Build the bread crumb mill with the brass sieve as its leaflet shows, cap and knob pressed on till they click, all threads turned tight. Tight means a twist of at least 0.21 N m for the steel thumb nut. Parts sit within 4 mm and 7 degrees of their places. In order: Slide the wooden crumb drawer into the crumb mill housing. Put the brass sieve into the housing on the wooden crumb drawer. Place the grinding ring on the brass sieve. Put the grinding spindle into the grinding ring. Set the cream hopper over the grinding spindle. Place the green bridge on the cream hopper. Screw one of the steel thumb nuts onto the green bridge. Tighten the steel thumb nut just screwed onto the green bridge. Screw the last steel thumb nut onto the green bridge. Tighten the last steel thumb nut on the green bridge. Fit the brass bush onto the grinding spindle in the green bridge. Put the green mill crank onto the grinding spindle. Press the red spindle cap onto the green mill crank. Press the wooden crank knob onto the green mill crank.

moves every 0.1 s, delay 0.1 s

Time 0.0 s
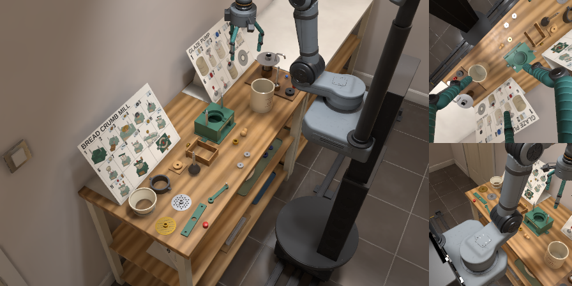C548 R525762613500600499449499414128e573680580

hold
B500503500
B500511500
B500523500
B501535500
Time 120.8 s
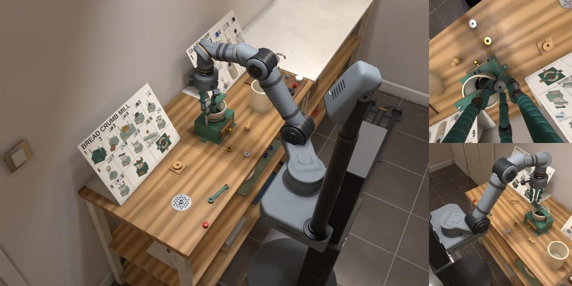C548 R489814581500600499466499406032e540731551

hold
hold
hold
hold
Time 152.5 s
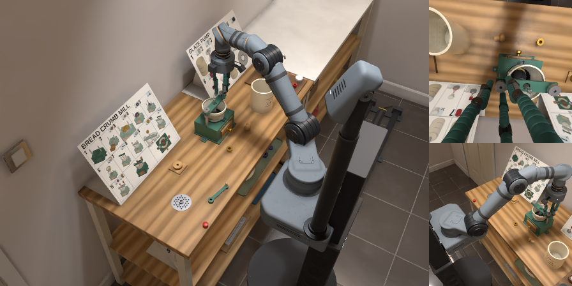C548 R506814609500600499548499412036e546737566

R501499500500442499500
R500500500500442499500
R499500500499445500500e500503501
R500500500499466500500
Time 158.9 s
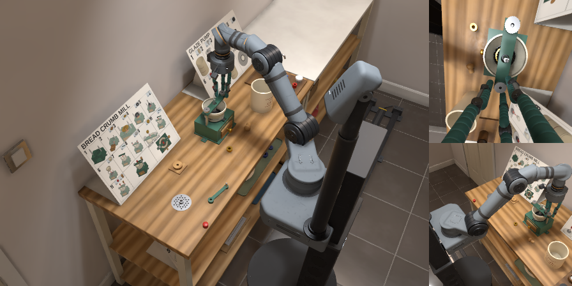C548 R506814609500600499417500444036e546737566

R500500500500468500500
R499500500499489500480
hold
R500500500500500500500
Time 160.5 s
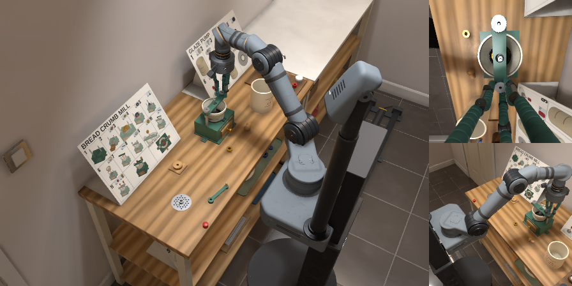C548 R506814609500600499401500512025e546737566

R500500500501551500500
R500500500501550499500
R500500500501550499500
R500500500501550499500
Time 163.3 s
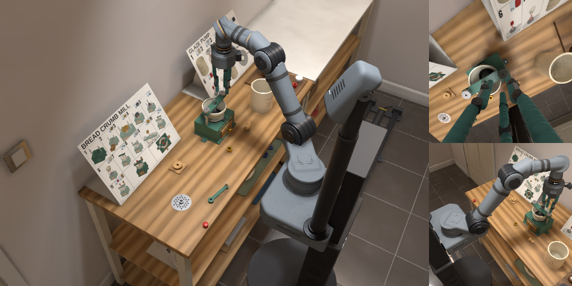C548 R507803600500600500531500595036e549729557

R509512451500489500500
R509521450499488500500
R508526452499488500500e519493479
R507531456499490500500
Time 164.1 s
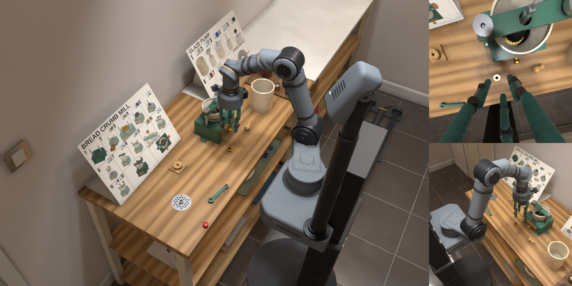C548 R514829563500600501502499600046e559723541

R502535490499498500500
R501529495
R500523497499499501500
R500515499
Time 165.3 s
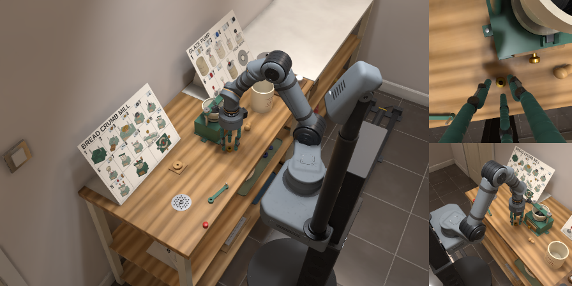C548 R514848560500600500501500600046e550729545

R500511500
R500507500
hold
hold
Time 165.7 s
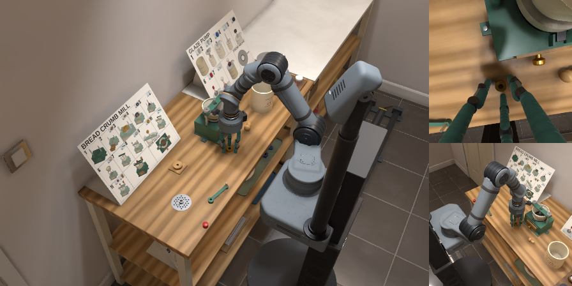C548 R514851560500600500501500600046e548731546

hold
R500500500500500500469
hold
hold
hold
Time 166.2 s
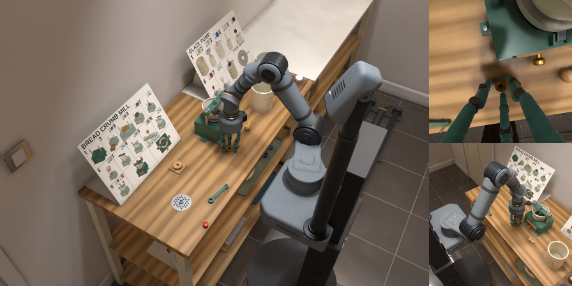C548 R514851560500600500501500600035e548731546

hold
hold
hold
hold
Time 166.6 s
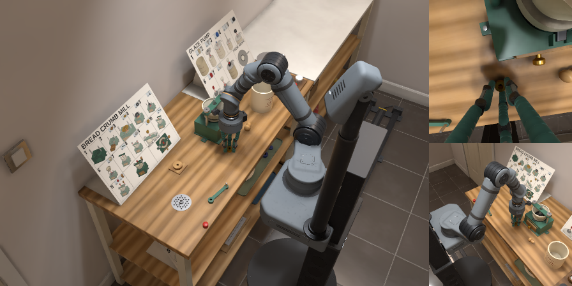C548 R514851560500600500501500600026e548731546

hold
hold
R500495500
R500488500
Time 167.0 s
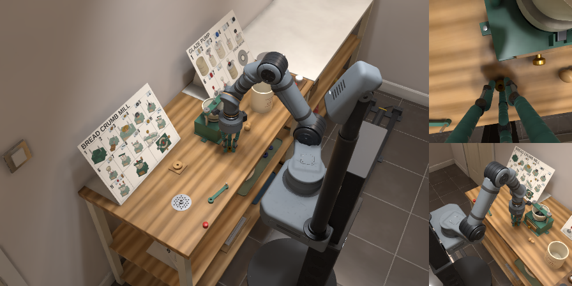C548 R514851560500600500501500600025e549730545

R499477502
R498467506
R495459512
R493454517
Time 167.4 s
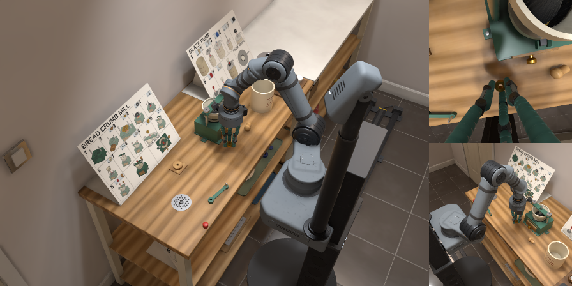C548 R514839562500600500501500600025e555725543

R491452522
R489454526501500499500
R487457529
R486459530
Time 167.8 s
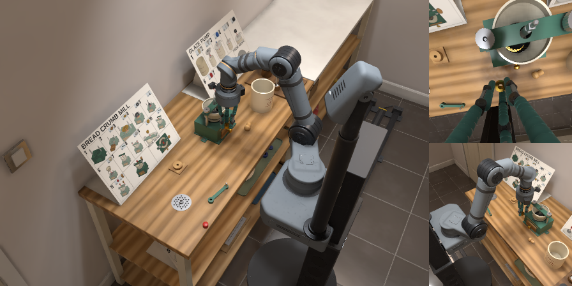C548 R509819572500600500501500600025e557723544

R486461530
R487465529
R489471526
R490477523
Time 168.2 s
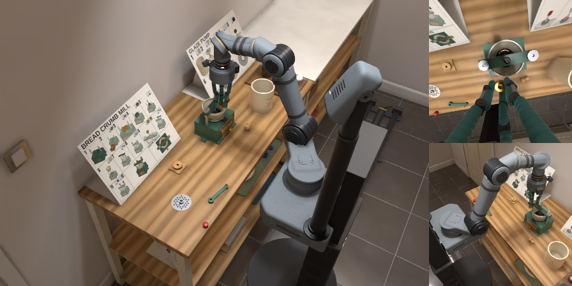C548 R503802585500600500501500600025e550725549

R491485519
R493492516
R496498510
R498503505
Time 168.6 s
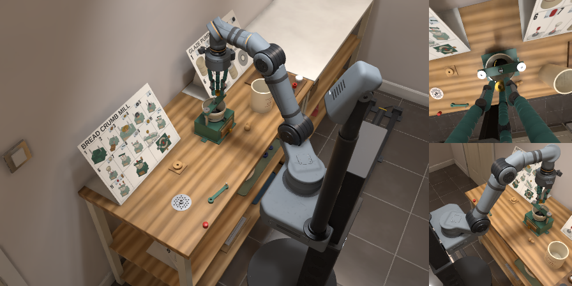C548 R500796592500600500500500600025e545728554

R499503502500501500500
R500501501500501500500
R500500500
hold
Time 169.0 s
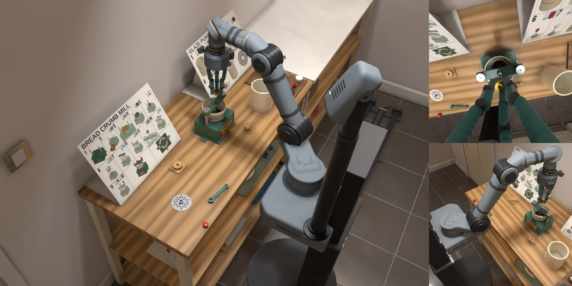C548 R500797593500600500501500600025e544728554

hold
hold
R497503502
R494507504e496507506
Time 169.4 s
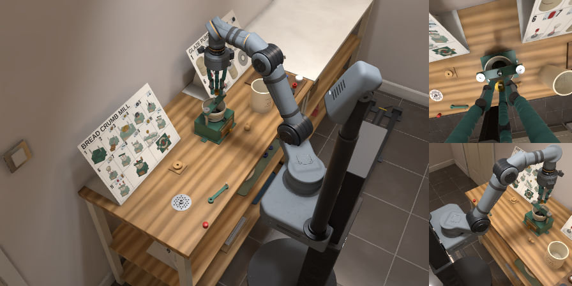C548 R499798593500600500501500600025e544728554

R493513505
R495516504
R497517501
R499516499
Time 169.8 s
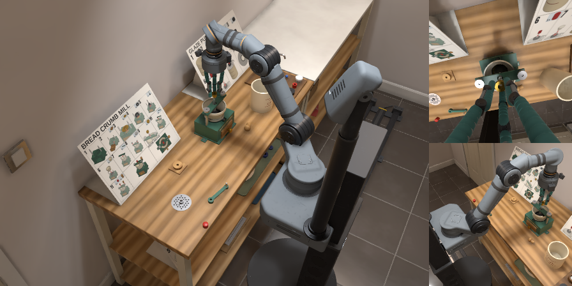C548 R497804595500600500501500600025e542731557

R501516499
R501516499
R500515500
R500513499
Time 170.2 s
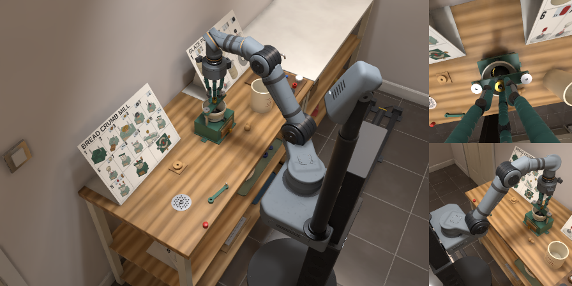C548 R497812595500600500501500600025e543732557

R500510500
R500507500
hold
hold
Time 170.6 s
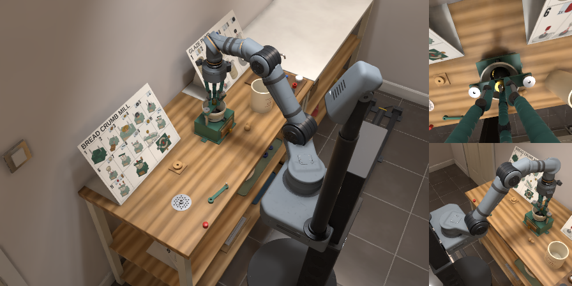C548 R497814595500600500501500600025e543732557

R500503499500500500513
hold
hold
hold
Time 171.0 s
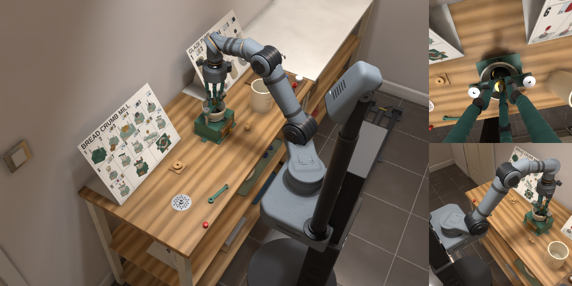C548 R497814595499600500502500600038e544732557

R499501500499499499500
R500496500
R500489499
R500477497501498500500
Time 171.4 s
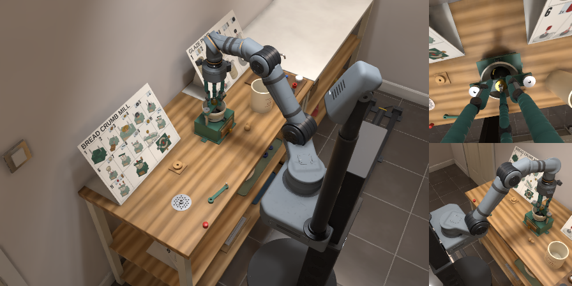C548 R497812594500600499501501600038e543732557

R500469493501496500500
R500471486500490500500
R499478478499485499500
R499488470500480499500
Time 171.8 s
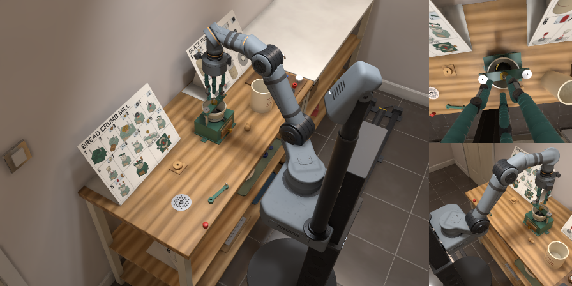C548 R497800589499600500486500599038e545728552

R499497464500475499506
R499505457500470499500
R498512451499467500500
R498517449499465500500
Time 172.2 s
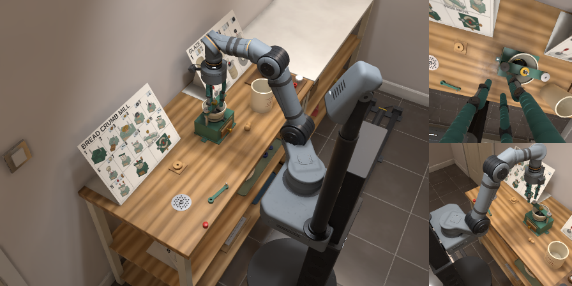C548 R497802570500600500445500584044e550723542

R499520450500465500500
R499521450499466500500
R498521450499466499500e503500486
R498521450499466499500
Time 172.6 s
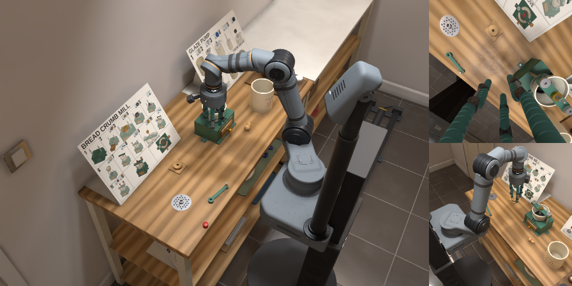C548 R496811548500600501410500543044e552721534

R499522450499466500500
R498522450499466500500
R498521450499466500500
R498521450499466500500
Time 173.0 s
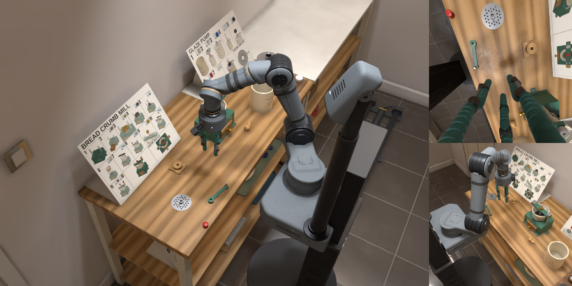C548 R496821525500600501400500492044e550721527

R498522451499467500500
R498522454499469500500
R499522458499471500500
R499521464499475500500
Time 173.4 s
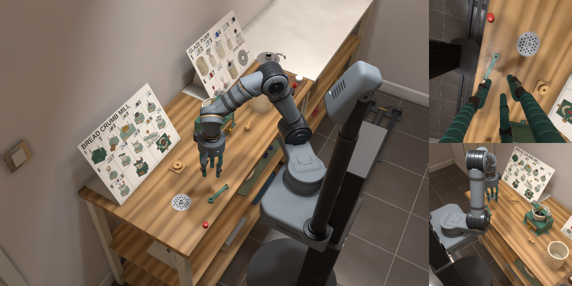C548 R496832503500600501418501442044e543723519

R499519470499480500500
R499517478499485500500
R499515485499490500500
R499511492499495500500
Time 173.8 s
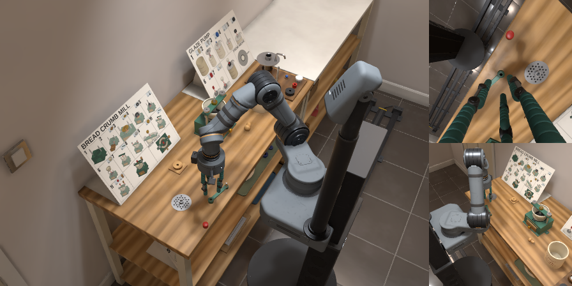C548 R495839494500600501432501427044e537726513

R500507496499498500500
R500503499
R500501500
hold
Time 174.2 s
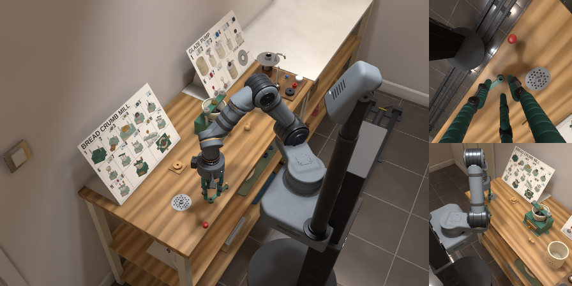C548 R495841493500600500433500426044e535727512

hold
R500504500
R500509501
R500516501e494510497
R500521500
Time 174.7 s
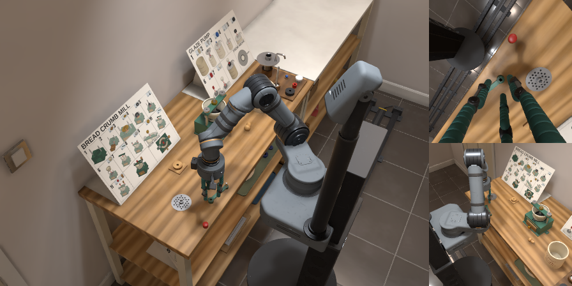C548 R495844494500600500433500426044e534729511

R500521500
R499517500
R500512500
R500507500
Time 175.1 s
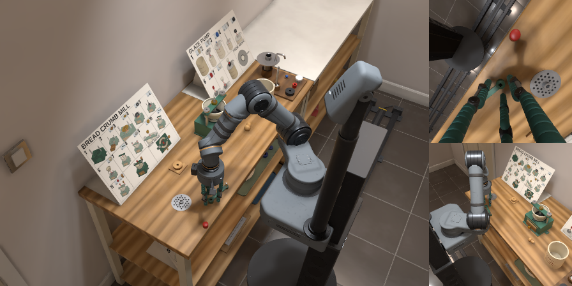C548 R495852494501600500433500426044e530733509

hold
hold
R500500500500500500468
hold
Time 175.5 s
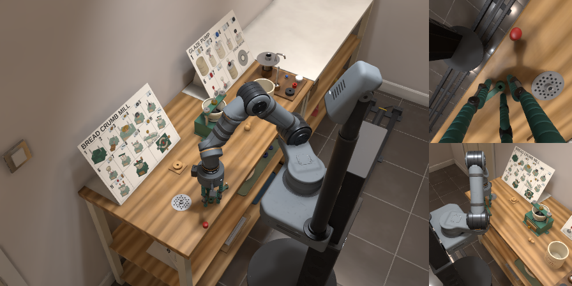C548 R495853494500600500433500426044e530733509

hold
hold
hold
hold
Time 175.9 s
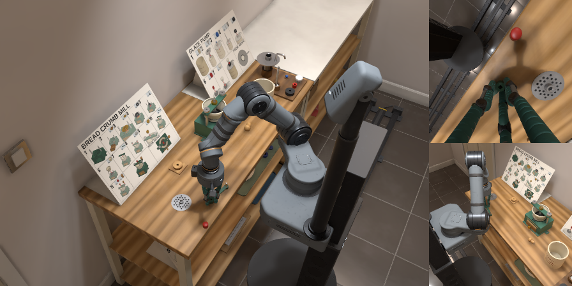C548 R495853494500600500433500426023e530733509

hold
hold
hold
hold
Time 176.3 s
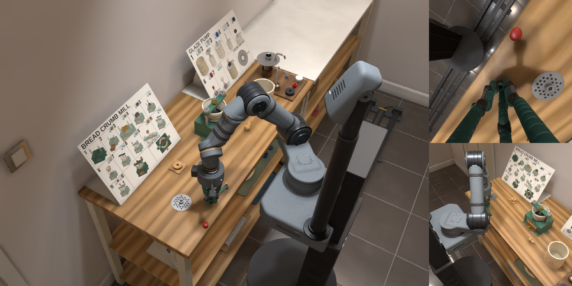C548 R495853494500600500433500426022e530733509

R500495501
R500488503
R501481512
R501475523500499500500
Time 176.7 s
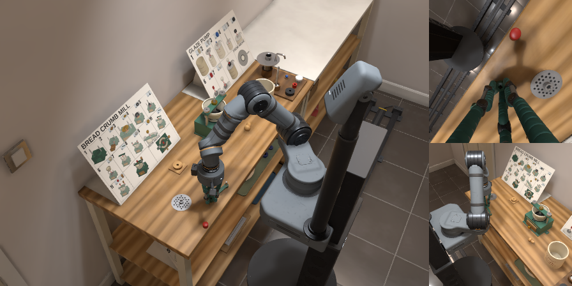C548 R495850495500600500433500426022e533731512

R501472534500497500500
R501471543501497499500
R501472547501497499500
R501473548501497500500
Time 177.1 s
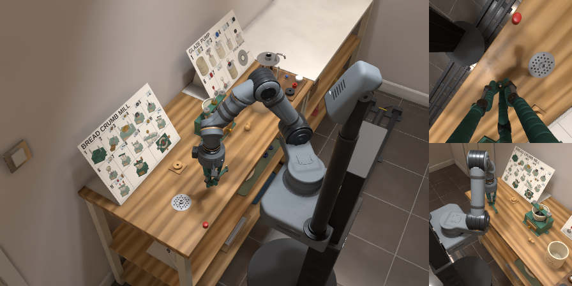C548 R495837511500600499436499423022e541725522

R501474548501497500500
R501475549501497499500
R500476549501496499500
R500476550502496499500
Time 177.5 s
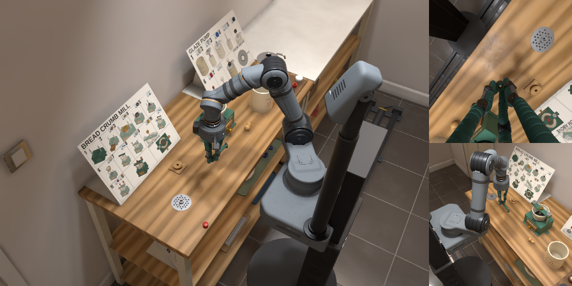C548 R496826532500600499440499420022e548722531

R501475550502497500500
R501475549501497500500
R501476549501496499500
R500476549501496499500
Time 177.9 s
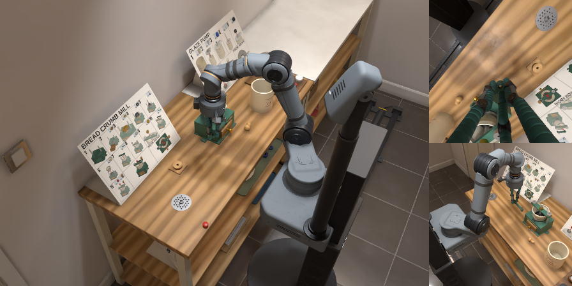C548 R496815554500600499444499417022e550722538

R500476549501497499500
R500476549501497500500
R500478548501497500500
R500480546501497499500
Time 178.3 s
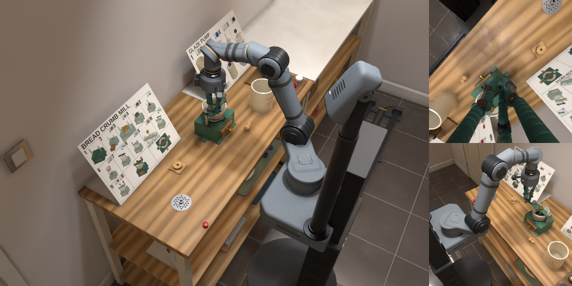C548 R496804576500600499449499414022e546725547

R500484541502497499500
R499489535502497500500
R500494529501498500500
R500499522
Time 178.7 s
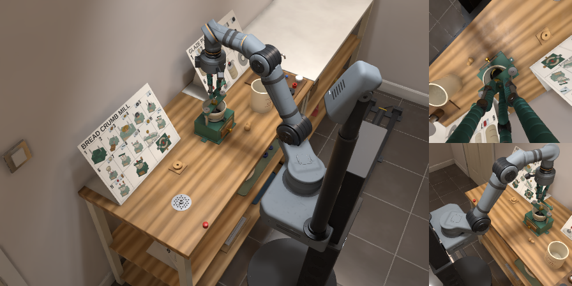C548 R496797593500600499453499412022e541730555

R499503514501499500500
R500504506
R500502502
hold
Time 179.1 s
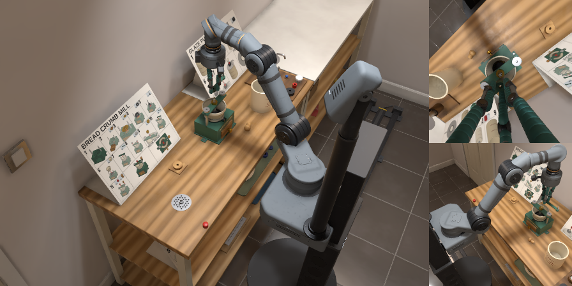C548 R496799598500600500454500411022e539731558

hold
hold
hold
R501503497499502500500
R502508494499504499500
